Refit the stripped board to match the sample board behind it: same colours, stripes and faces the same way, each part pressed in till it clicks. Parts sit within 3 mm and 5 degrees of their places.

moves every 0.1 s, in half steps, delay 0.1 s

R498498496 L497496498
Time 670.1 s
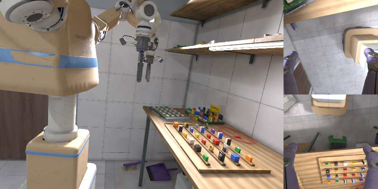C511 R502517422500600500496500600126t500426646i500574647e496437369 L515530534500600500504500400126t500575646i500426647e464432534

R499498490500502500500
R500498477500506500500e499488483
R505498452500512500500e499476458
R509496426500518500500e503472432 L498496496
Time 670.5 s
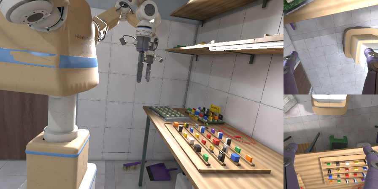C511 R503517419500600500499500600126t500426646i500574647e496437367 L515530534500600500504500400126t500575646i500426647e464432534

R512498405500524500500e504474414
R515498393500528500500e505484405
R512498389500530500500e505496401
R513496387500530500500e502502399
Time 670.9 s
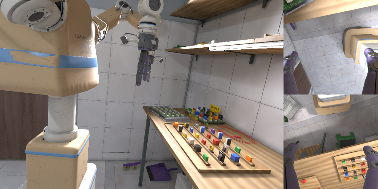C511 R506517399500600501517499598126t500426646i500574647e497431349 L515529534500600500504500400126t500575646i500426647e464432534

R508498388499530502500e495506402
R502498387499530502500e485508403
R493498387497530501500e468498405
R483498388497530501500e454494408
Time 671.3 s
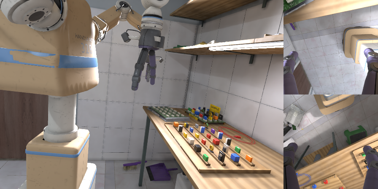C511 R507517376500600501539499592126t500426646i500574647e496432326 L515530534500600500504500400126t500575646i500426647e464432534

R474496391498528499500e452502409
R469496391500530500500e445510405
R467498390499530502500e434508412
R465498394497528501500e428516421
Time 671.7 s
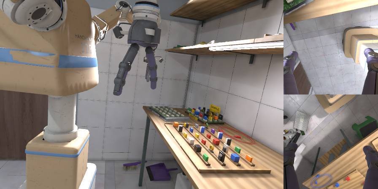C511 R502517353500600501558499582126t500426646i500574647e485433305 L515529534500600500504500400126t500575646i500426647e464432534

R466498403497526501500e435528429
R471498415497524501500e446534438
R478498438497518501500e463526460
R487496460497512501500e478516478
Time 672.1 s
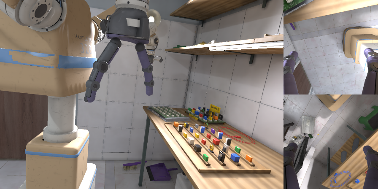C511 R496517334501600501572499570126t500426646i500574647e470439288 L515529534500600500504500400126t500575646i500426647e464432534

R493496480e491506492
R495496492
hold
R498498499
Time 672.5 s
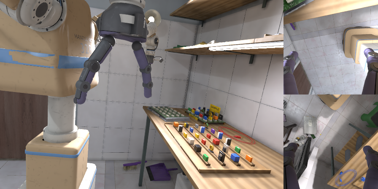C511 R495517330500600501574500567126t500426646i500574647e466441285 L515529534500600500504500400126t500575646i500426647e464432534

hold
L498498499
L501502498499496497500
L506508497497492494500
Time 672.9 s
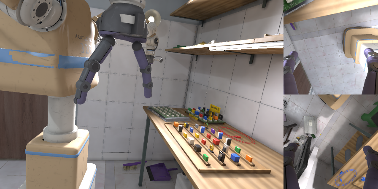C511 R495517330500600500574500567126t500426646i500574647e466441285 L515529534500600500504500400126t500575646i500426647e464432534

L510514494493486489500
L516520493489480484500
L521526492485472477500
L529528487480464474500
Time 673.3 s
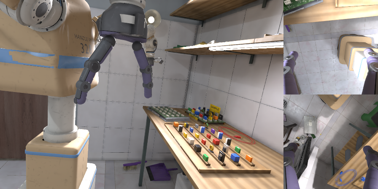C511 R495517330500600500574500567126t500426646i500574647e466441285 L519533532510599494516493402126t500575646i500426647e462436538

L535526481477458472500e471546541
L541524478470450468500e466556542
L548518475463442464500e457568545
L550510474457434463500
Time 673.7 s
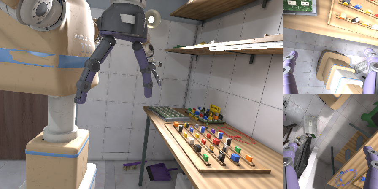C511 R495517330500600500574500567126t500426646i500574647e466441285 L528539528534593483543469415126t500575646i500426647e456446547

L554498476446426461500
L555488481436418462500
L550476490427412462500
L542468504417406463500
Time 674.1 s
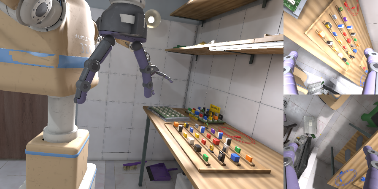C511 R495517330500600500574500567126t500426646i500574647e466441285 L540539524567571478564430468126t500575646i500426647e445465555

L530462520408404464500e441624498
L516460535399400463500e439626485
L497468552393398465500e443626471
L478480561386398465500e445628456
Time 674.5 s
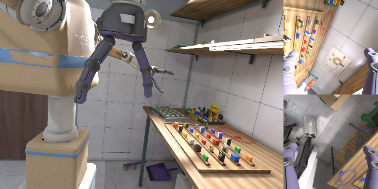C511 R495517330500600500574500567126t500426646i500574647e466441285 L547531530591541498533428561126t500575646i500426647e433490555

L457498565380400466500e449624442
L438516566374398465500e453622426
L426528566368392459500e468616416
L426526566361386448500e492602416
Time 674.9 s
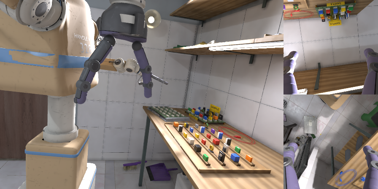C511 R495517330500600500574500567126t500426646i500574647e466441285 L537532545588534535462504592126t500575646i500426647e422514544

L436522562361386436500e516582426
L451518552371392431500e535562441
L461520538380400431500e545546455
L468526518386406433500e550534467
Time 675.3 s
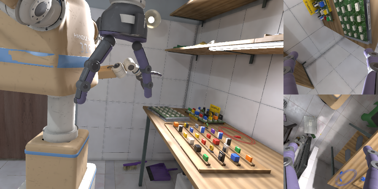C511 R495517330500600500574500567126t500426646i500574647e466441285 L525538556566547558444583498126t500575646i500426647e422532529

L478528501397416439500
L487530483403424445500
L496528472414434454500
L500526465421440460500e539504493
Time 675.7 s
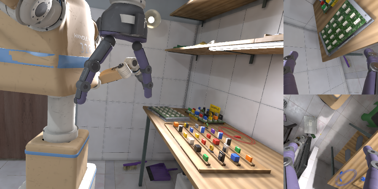C511 R495517330500600500574500567126t500426646i500574647e466441285 L521545554557564552504561421126t500575646i500426647e432539520

L505520464432452469500e535502495
L507514465443462475500e530504492
L508510467454470480500e525504489
L506504474466478487500
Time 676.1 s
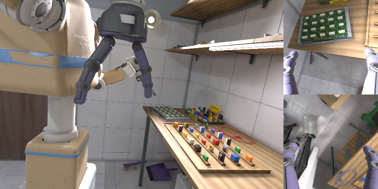C511 R495517330500600500574500567126t500426646i500574647e466441285 L522549546557573538542514410126t500575646i500426647e439541517

L503500483479486492500
hold
hold
hold
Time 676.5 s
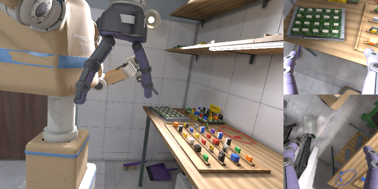C511 R495517330500600500574500567126t500426646i500574647e466441285 L523550543558574533550500413126t500575646i500426647e442541516

hold
hold
L497496501
hold
L497496501
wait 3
B503500498
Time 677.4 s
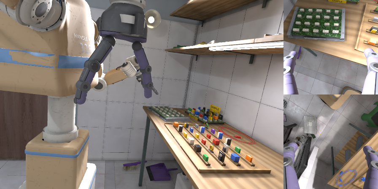C511 R495517330500600500574500567126t500426646i500574647e466441285 L523550543558574534550500413126t500575646i500426647e442541517

B510501493
B520502487
B528503482
B535504478
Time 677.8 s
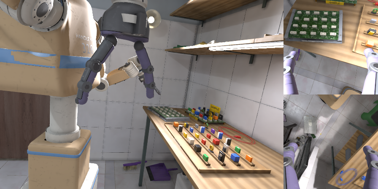C511 R497517329501600500575499566126t500426646i500574647e468441285 L529549542559574532548500412126t500575646i500426647e448541517

B541505474
B544505472
B545505471
B545504471
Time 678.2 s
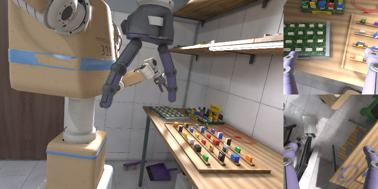C511 R508517327500600500580500560126t500426646i500574647e475441285 L556550537561574528542500409126t500575646i500426647e472541518

B542504473
B536504477
B529503481
B522502486
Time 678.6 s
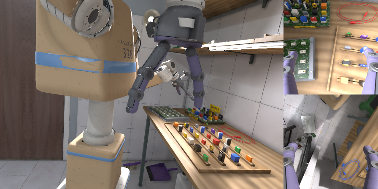C511 R519517323500600500584500554126t500426646i500574647e482441284 L582550528563575523534501406126t500575646i500426647e497541516

B512502492
hold
hold
hold
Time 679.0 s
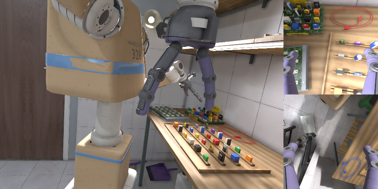C511 R522517322500600500586500551126t500426646i500574647e484441283 L591550525563574521532500405126t500575646i500426647e506541516

hold
hold
L506506500499502502500t500488500i500512500
L515514499
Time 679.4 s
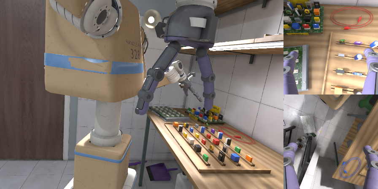C511 R522517322500600500586500551126t500426646i500574647e485441284 L591550525563574521532500405126t500575646i500426647e506541515

L531530496498504506500t500489500i500511500
L547546493499508508500t500493499i500510499e558516393
L560560491498510512500t500494500i500511500e576506361
L566568487497510514500t500494500i500511500
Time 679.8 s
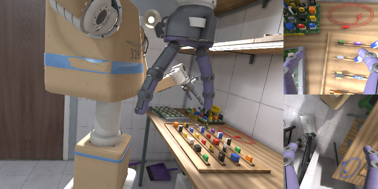C511 R521517322500600500586500551126t500426646i500574647e484441284 L598556525561577518528501404104t500561646i500440647e514544501

L567572485497512514500t500494500i500512500
L562570488498512512500t500493500i500512500
L553562489499510510500t500493500i500512500
L541548491500506506500t500492500i500512500
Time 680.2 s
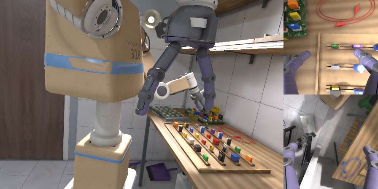C511 R522517322500600500586500551126t500426646i500574647e484441284 L612572522554584511519500402082t500553646i500454647e531538479

L527532495499504504500t500492500i500512500
L517518500499502502500t500492500i500512500
L508506503t500492500i500505500
Lt500489500i500505500
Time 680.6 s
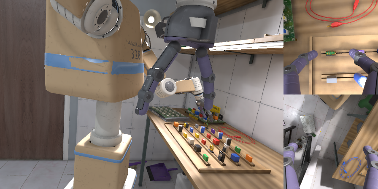C511 R521517322500600500586500551126t500426646i500574647e484441284 L619580520551586508515500401059t500543646i500468647e537533477

Lt500488500
Lt500497500i500506499
Lt500488497i500521494
L497500501t500495499i500506499
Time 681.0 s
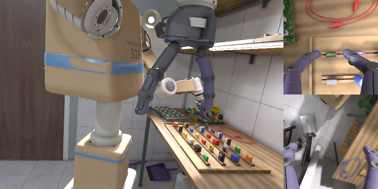C511 R521517322500600500586500551126t500426646i500574647e484441284 L619580520551586508516500401043t500532646i500472647e537533477

L497510501t500485496i500515495
L496524501t500502502i500489503
L496542501t500504502
L496554501t500507502
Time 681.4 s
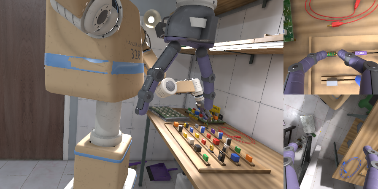C511 R521517322500600500586500551126t500426646i500574647e484441284 L619583520551586508516500401019t500521644i500485643e537533476

L497546501i500494501
L497528501
L497510501
L497502501
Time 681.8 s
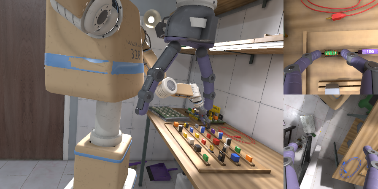C511 R521517322500600500586500551126t500426646i500574647e484441284 L619592520551586508516500401038t500528646i500473647e537533475

hold
Lt500494500i500506500
Lt500488500i500512500
Li500512500
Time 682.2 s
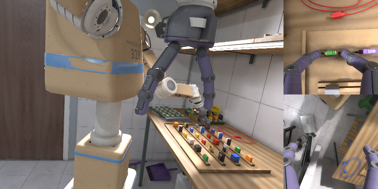C511 R521517322500600500586500551126t500426646i500574647e484441284 L618593520551586508516500401037t500527646i500474647e537533475

Lt500497499i500506498
Lt500488495i500519492
Lt500478490i500532483
L497494501t500473486i500537478
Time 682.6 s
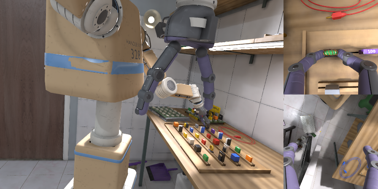C511 R521517322500600500586500551126t500426646i500574647e484441284 L619593520551586508516500401020t500519645i500483646e537533475

L497484501t500474486
L497470501t500473486i500538477
L497446501t500474487
L495428507
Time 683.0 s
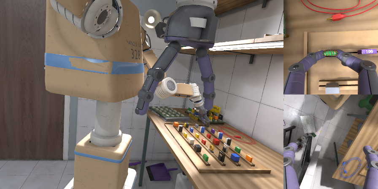C511 R521517322500600500586500551126t500426646i500574647e484441284 L618590520551586508516500401016t500516644i500484645e537533475

L485434520t500473486i500540475
L470454536499496502500i500541475
L453474562499494502500
L438484580500492500500
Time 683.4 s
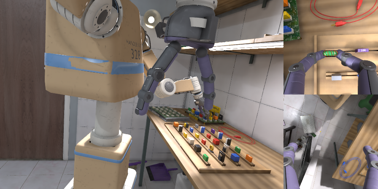C511 R521517322500600500586500551126t500426646i500574647e484441284 L616578524551586509517500401016t500516644i500484645e536534479

L431490588500492500500
L431492588500492500500
L430492592500492500500
L430494590499492502500
